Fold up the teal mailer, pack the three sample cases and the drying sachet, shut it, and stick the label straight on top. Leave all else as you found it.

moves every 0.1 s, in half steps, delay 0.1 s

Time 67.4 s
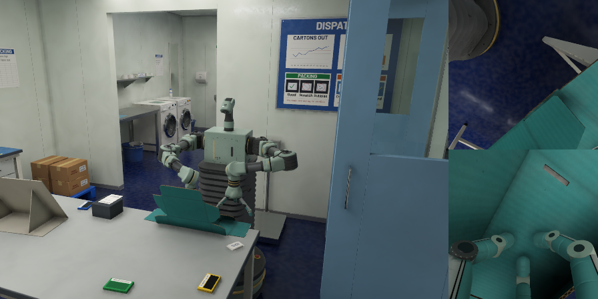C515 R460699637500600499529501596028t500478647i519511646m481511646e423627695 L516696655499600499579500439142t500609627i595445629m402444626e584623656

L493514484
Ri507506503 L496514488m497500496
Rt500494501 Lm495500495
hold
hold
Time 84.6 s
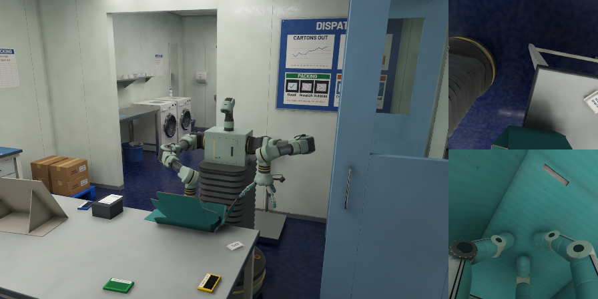C515 R460699637500600500529500596028t500478646i519511647m481511647e423627695 L551667630500600500536500407142t500609627i595445629m405446629e609605670

hold
Rm501503501 Lt500497504i497502503m503501503
Lt500488510i489506509m511506509
Lt500479516i481511515m519511515
Lt500477516i479512515m521512515
Rt500499501i501506502
Lm509505505
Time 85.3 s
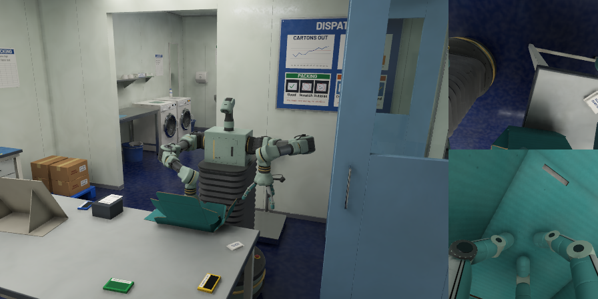C515 R460699637500600500529500596028t500478646i519511647m481511647e423627695 L551667630500600500536500407142t500587644i577456643m423456643e609605670

Lt500497501
hold
R499516508 L497498501t500495499i495503500m504502500
R499494508 L491496501t500488500i489506500m511506500
R499466508 L480494502500502500500m511506500
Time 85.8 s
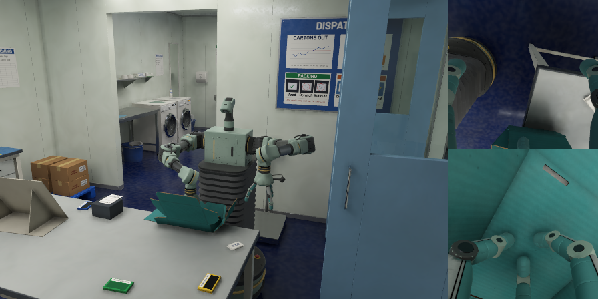C515 R460699637500600500529500596028t500478647i519511647m481511647e423627695 L551667630500600500536500407142t500579647i569460647m431460647e609605670

R500426506 L468492504500504500500t500490500i491505500m510506500
R496388505i501502500m500499500 L460488507500506500500t500494500i490506500m510506500
R487368510500504500500t500501499i500496498 L453486509500508500500t500494500i490506500m510506500
R469372518500508500500i499495498m499498499 L449484509500508500500t500495500i490506500m510506500
R437404532500518500500 L441484506499508502500t500494500i490506500m510506500
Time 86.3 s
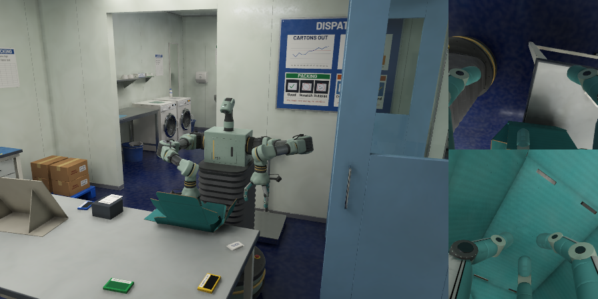C515 R460684637500600500529500596030t500478647i520514647m481512647e421615697 L545666630500600500533500406108t500565647i553470647m448470647e604603667

R406442544500526500500 L437484506499508502500t500493500i490506500m510506500
R382476555500534500500 L434484507499508502500t500492500i490506500m510506500
R372492560500536500500 L433484509500510500500t500491500i490506500m510506500
R368500562500536500500 L433484509500510500500t500491500i490506500m510506500
R368502562500536500500 L436484508500510500500t500491500i491505500m504502500
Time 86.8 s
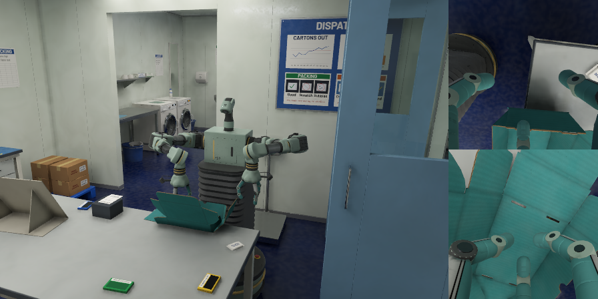C515 R439675646500600500548500588028t500478646i519512646m481512647e404610708 L532663631500600500527500404076t500552647i537479647m463479647e595601663

R368502562500538500500 L439484507500508500500t500491500i495503500m505502500
R368502562500538500500 L443486507500508500500t500488500i497502500m503502500
R372502560500536500500 L449486507t500499500i498501500m502501500
R379504556502534501500 L456488506500506500500t500492498i488507497m512507497
R400504549502528501500 L464490504499506502500t500496500i499500500m501501500
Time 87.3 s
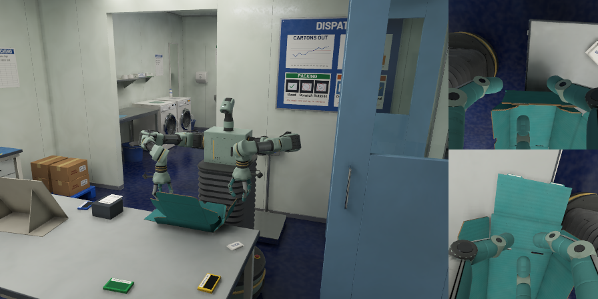C515 R417676656500600500566500575028t500478646i519512646m481512647e388611723 L523661632500600501523500403061t500542647i531482647m468481647e586599661

R423502540502522501500 L472492504t500492499i493504498m507504498
R453500526 L481494503t500498501i505497501m496497501
hold
hold
hold
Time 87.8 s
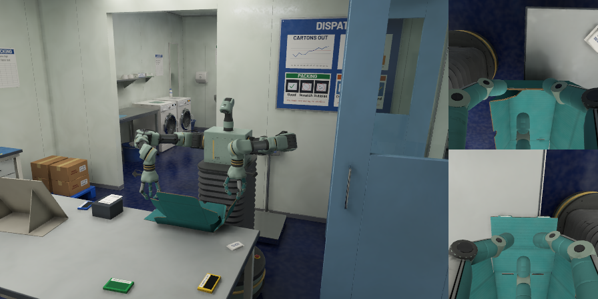C515 R404677662500600501574500567028t500478646i519512646m481512647e383612729 L518660632500600500521500402054t500536647i529483646m471482646e583599660

Lm499500500
hold
hold
hold
L504498502
L506496502
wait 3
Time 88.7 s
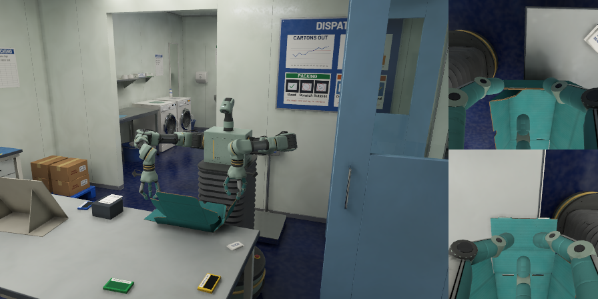C515 R404677662500600501574500567028t500478646i519512646m481512647e383612729 L518660632499600500521500402056t500536647i531482647m469482646e584599660

L501498503
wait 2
Rt500495502i504502502m496502502
Rt500473505i523513505m477513505
Rt500445500i550528499m450528499
Rt500427484i563536487m438535487
Rt500442479i557532477m444532477
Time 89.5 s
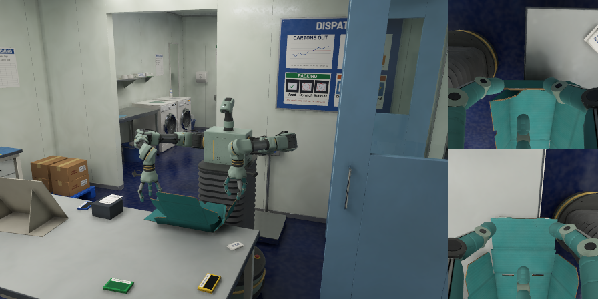C515 R404677662500600501574500567125t500428648i560535649m439535649e383612729 L518660632499600500521500402056t500536647i531482647m469482646e584599660

Rt500464480i535520479
Rt500485489m483510487
hold
Rt500493493
hold
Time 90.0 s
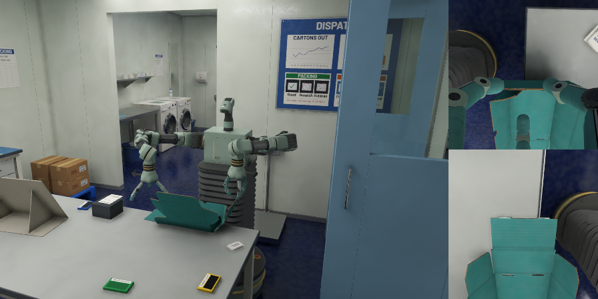C515 R404677662500600501574500567142t500392628i594554630m405555629e383612729 L518660632499600500521500402056t500536647i531482647m469482646e584599660

hold
R496498500 L474500505
R490500498 L444500509
R484502498 L406504513
R480504496498498499500 L377504516499500497500
R476504496 L359506517
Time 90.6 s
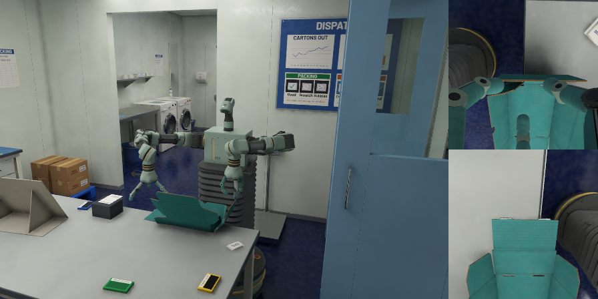C515 R403677661500600501574500567142t500391627i594554630m405555629e383612729 L510660633499600500521500402056t500536647i531482647m469482646e574599658

R472504495498496499500 L349508520
R470504494500496500500 L353516520
R469504492500496500500 L364532520
R467506491500496500500 L396556516
R467506491 L431580510
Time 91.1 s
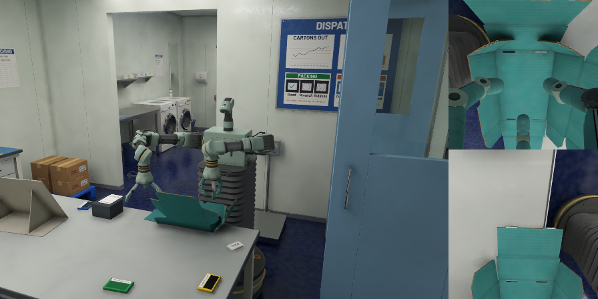C515 R397678660500600500572499569142t500391627i594554630m405555629e383613729 L483663635501600500521500402056t500536647i531482647m469482646e548602656

R465506490499496502500 L465598507
R467506491499496502500 L486608503
R467504491499496502500 L497612503
R469504492500496500500 L501612503
R471504492500496500500 L503604503
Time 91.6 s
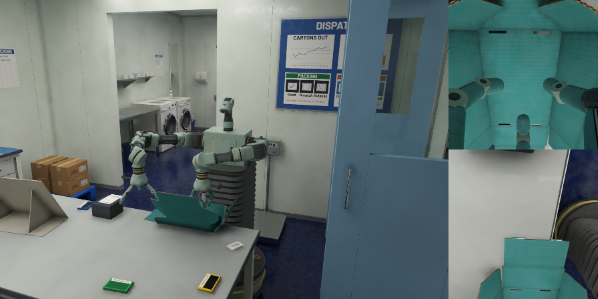C515 R390680657500600500571500571142t500391627i594554630m405555629e383614728 L476684636501600500521500402056t500536647i531482647m469482646e543614654

R474504494498496499500 L504592502
R478504495 L504572502
R482502497 L504554502
R484502496500498500500 L504540502
R488500497 L504532502
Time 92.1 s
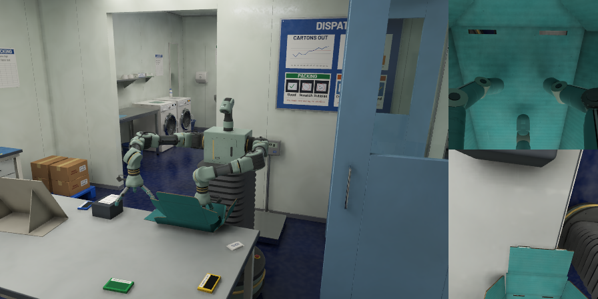C515 R385681656501600500569500572142t500391627i594554630m405555629e384615727 L476698636501600500521500402056t500536647i531482647m469482646e543624654

R493500497
L504518502
Lm499500501
hold
L504518502
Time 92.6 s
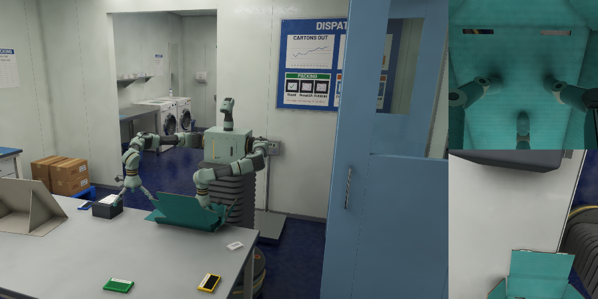C515 R384682655501600500569500573142t500391627i594554630m405555629e385616726 L476699636500600499521499402056t500536647i531482646m469482646e542624654

R502498501
R502498496499498502500
R497500475491488507500
R493502448483478515500 Lm498500502
R488506413471464523500 Li501500502
R486508386464456529500
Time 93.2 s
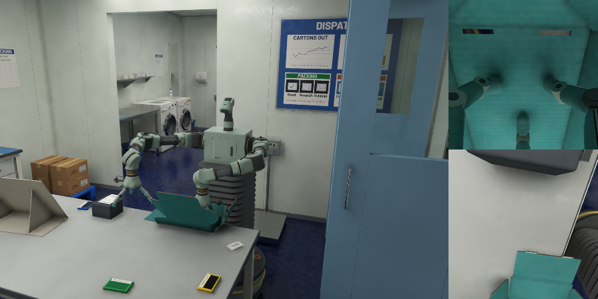C515 R382682647494599491560511580142t500391627i594554630m405555629e386617724 L476699636500600500521500402056t500536647i531482646m470482646e542624654

R484516370459452531500 Li500499502
R489522364457454532500 Lt500500499
R502540373463464528500
R522554388468476519500 Lm497500502
R552560422478488512500
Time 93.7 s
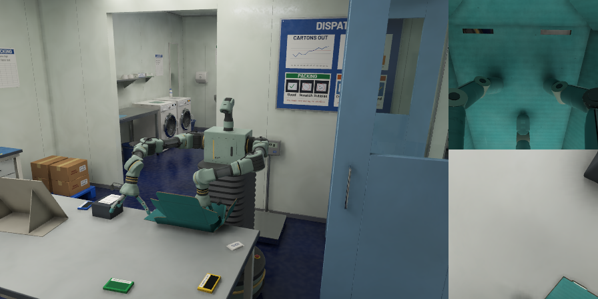C515 R382689623483592465535538586142t500391627i594554630m405555629e393624715 L476699636500600500521500402055t500536646i531482647m470482646e542624654

R571554458487496505500 Lt500500501
R570534503498504499500 Lm496499502
R554514537508510492500
R539502564517516485500
R529500577524524479500 Lm495499502
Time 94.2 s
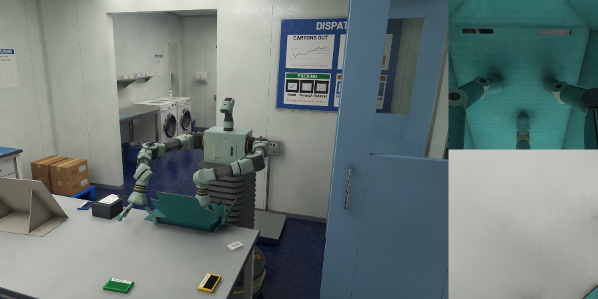C515 R391694624483592465537539584142t500391627i594554630m405555629e394628714 L476699636500600500521500402055t500536647i531482647m470482647e542624654

R534504581530528475500 Li500498501
R539504579535532473500
R549504576539534475500
R557502571539536475500m499501499 Lm494498502
R567500564533538479500
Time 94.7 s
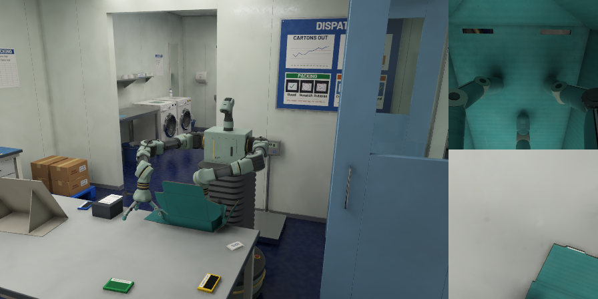C515 R399695639494599488559513580142t500391627i594554630m405554630e393625715 L476699636500600500521500402055t500536647i531482647m470482647e542624654

R572498556526540485500
R580500546516540492500
R584502537509542495500m498503497
R586506522503544497500 Lm493498501
R576510514501542498500
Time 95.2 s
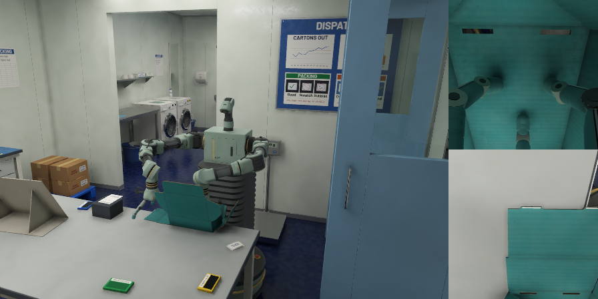C515 R413696648500600499578501562142t500391627i594554630m406555629e393624715 L476699636500600500521500402055t500536647i531482647m470482647e542624654

R537510522500534500500m497502497
R488508539500524500500 Lt500501500
R444504561500516500500 Lm493498502
R422502580500514500500
R421500602502518501500m500499500 Lt500501500
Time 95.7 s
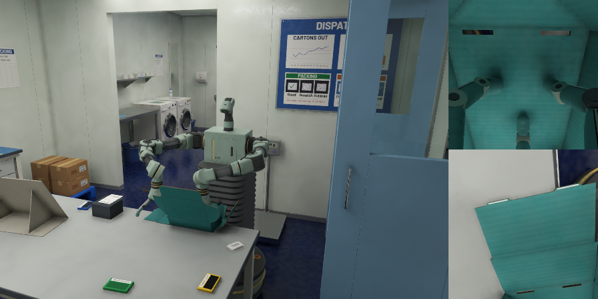C515 R410698657500600499588501547142t500391627i594554630m403557627e388626721 L476699636500600500521500402056t500536646i531482646m469482646e542624654

R433498620502524501500m501498501 Li501498502
R450496637502530501500m501498502 Lt500501500
R465494648500534500500
R482492653500536500500
R504492653501536498500m501500500
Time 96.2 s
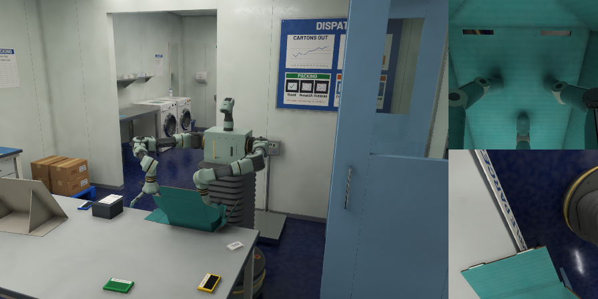C515 R402697680499600499595501531142t500391627i594554630m404555628e374625744 L476699636500600500521500402056t500536646i531482646m469482646e542624654

R535494646501532498500 Li502498502
R562500634503526499500 Lm493498503
R583514597503520499500
R596526557
R592536512
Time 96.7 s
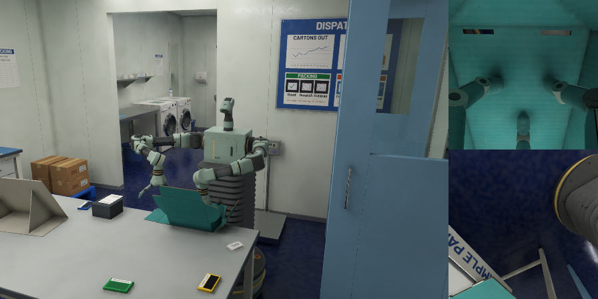C515 R411698703499600499599501514142t500391627i594554630m406554630e369628757 L476699636500600500521500402056t500536646i531482647m469482647e542624654

R579534481500500500500 Lm492497502
R541516458500494500500 Li503497501
R502494442500488500500
R480474429500482500500
R475466418500480500500e517470453
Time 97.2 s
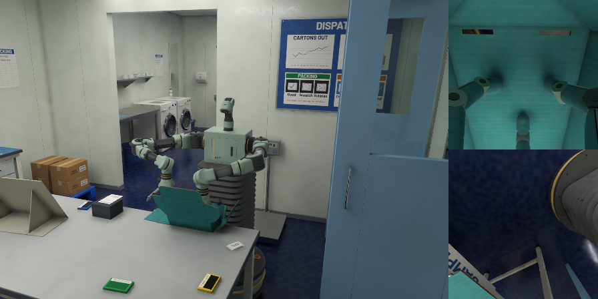C515 R419701697499600500598501517142t500391627i594554630m406554630e372630747 L476699636500600500521500402056t500536646i531482646m470482646e542624654

R489468411500478500500e524472443
R506474407500476500500m497501498e531478431 Lm491498502
R528482410500476500500m496501497e538488423 Lt500499500
R547492418500474500500e545494417
R563502435500474500500m496501497e545500423
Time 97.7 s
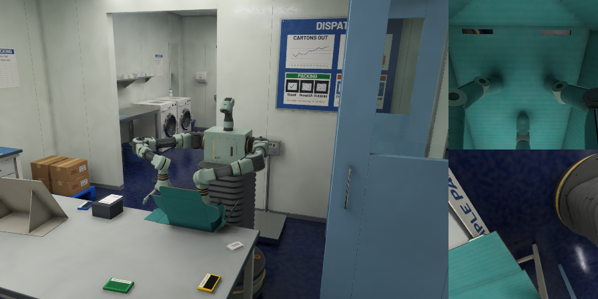C515 R420697680500600500595500532142t500391627i594554630m406555630e378626735 L476699636500600500521500402056t500536646i531482646m470482646e542624654

R565508453498474499500e543502433 Li503498502
R526508474498480499500e519504471 Lm490498502
R476504490
R424500506500494500500 Lt500500501m490498503
R398498523500500500500
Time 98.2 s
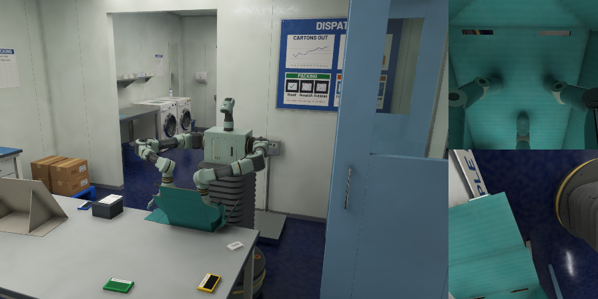C515 R423698674500600500590500544142t500391627i594554630m402556627e381626730 L476699636500600500521500402056t500536646i531482646m469482646e542624654

R395498554500514500500m501500500
R408498587500528500500m502500501
R424498616499540502500
R438498628499544502500m501500501
R452498621500542500500 Li504498502
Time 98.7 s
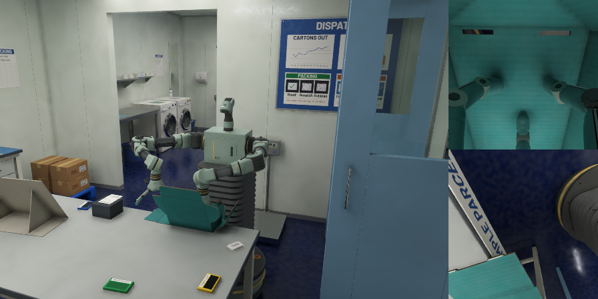C515 R405698689500600499596500529142t500391627i594554630m404556628e371626750 L476699636500600500521500402056t500536647i531482647m469482647e543624654

R463498600502536501500
R477498566502524501500 Lm489498502
Lt500500499
hold
hold
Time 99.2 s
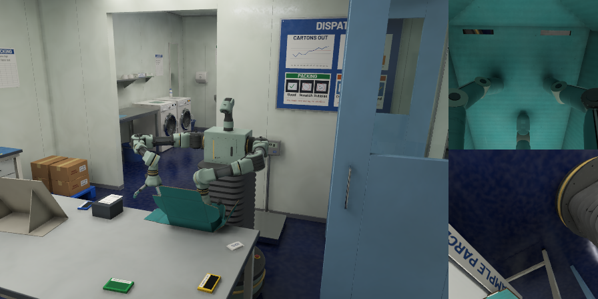C515 R400698702499600500599501513142t500391627i594554630m404555629e368627763 L476699636500600500521500402055t500536646i531482647m469482647e542624654

Lm489497502
hold
Li505497502
hold
hold
R503498497
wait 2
R501498498
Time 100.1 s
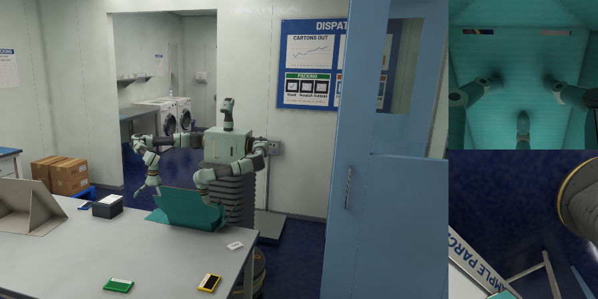C515 R400698702499600500599501513142t500391627i594554630m404555629e368627763 L476699636500600501521501402056t500536646i531482647m469482647e542624654

Lm488497502
hold
Li506497502
R503510508500506500500
R508534523501512498500
R506562526501518498500
R503584514501518498500
R495582487500514500500e505532476 Li506497501
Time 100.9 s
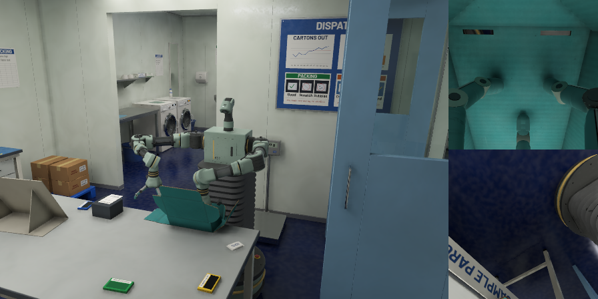C515 R401703705500600500600500507142t500391627i594554630m404555629e367631765 L476699636500600501521501402056t500536646i531482647m469482646e542624654

R490560457e509522456
R487518447 Li507497501
R487472458 Li506497502
R493438475 Li506497502
R497416486 Lt500500501
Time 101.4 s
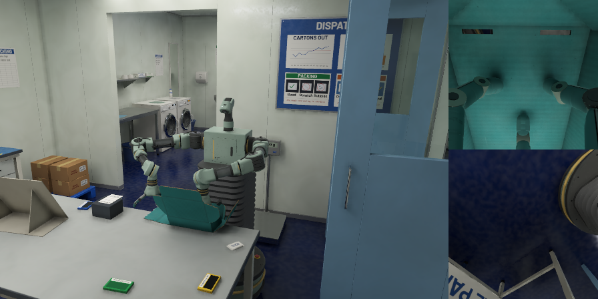C515 R399710699500600501600500503142t500391627i594554630m405556629e369632759 L476699636500600500521500402056t500536646i531482646m469482646e542624654

R503408488498496499500m499499499 Lm488496502
R508404486500490500500
R515406480500484500500m498500498
R522410472500480500500 Lt500501500
R531416467500478500500
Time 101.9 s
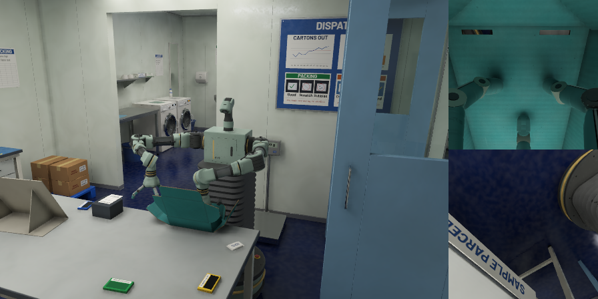C515 R399694696500600500600500507142t500391627i594554630m405554629e369624758 L476699636500600500521500402057t500535647i531482646m468482646e542624654

R539420462500476500500m498501498 Li507498503m490497503
R545426458500474500500
R551430456500474500500m498502498
R555438451500472500500
R559448446500472500500m498502497 Lm491496502
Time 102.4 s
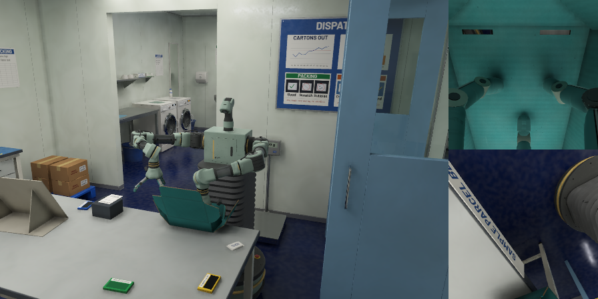C515 R408679688500600500597500525142t500391627i594554630m405555629e372617748 L476699636500600500521500402057t500536647i531482647m468482647e542624654

R562460443500472500500 Li507497502
R566468441500474500500
R567478437500474500500
R566490434500472500500 Lm492496502
R565508436500472500500m495503495e546496426
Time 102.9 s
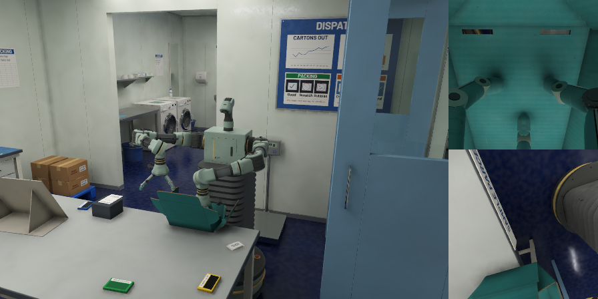C515 R418673678500600500592500540142t500391627i594554630m407554630e380612734 L476699636500600500521500402057t500536647i531482647m468482647e542624654

R564528444500476500500e543508431
R560546455500482500500m494504494
R554562468
R541574478500496500500 Lm493496502
R527580487
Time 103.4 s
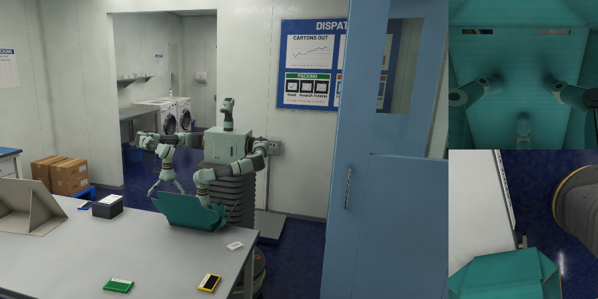C515 R429680669500600500585500552142t500391627i594554630m403557627e386616723 L476699636500600500521500402057t500536647i531482647m468482647e542624654

R515554495m498500498
R507508499m499499499
R496464505m500497501 Lm494496502
R481432509m501497502 Li508497502
R456410518m500497501 Lm494496502
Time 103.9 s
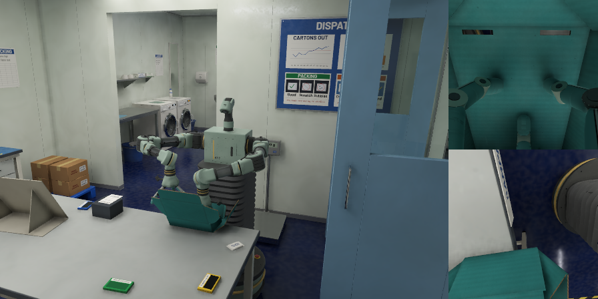C515 R432684668503600499585498552142t500391627i594554630m403557627e386618723 L476699636500600501521501402057t500536647i531482647m468482647e542624654

R431406532m500498500 Lm494496502
R407418542m500499500 Li507498502
R391434548
R382456551 Lm495496502
R377474553m499502498
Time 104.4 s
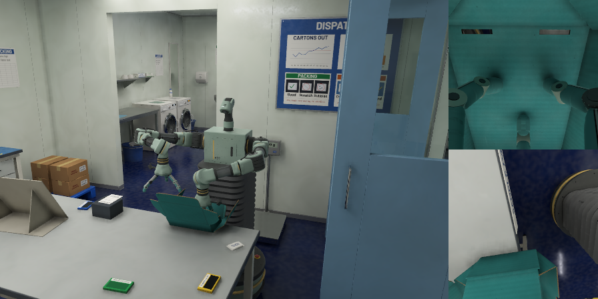C515 R414668675501600500586500552142t500391627i594554630m405553629e379609736 L476699636500600500521500402057t500536647i532482647m468482647e542624654

R386486550m499502499
R402494544
R429496531m499501499
R458498517
hold
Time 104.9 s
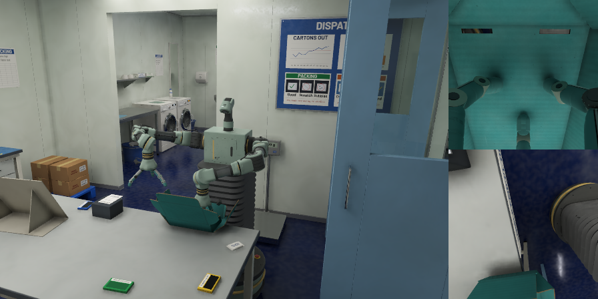C515 R396667682501600500585499552142t500391627i594554630m404555629e374609748 L476699636500600500521500402057t500536647i532482647m468482647e542624654

hold
Lm495496502
R502498501 Li506498502
hold
Rt500501501i500501500m501500501
Rt500507506i495497505m507496506
Rt500517514i486492512m516491513
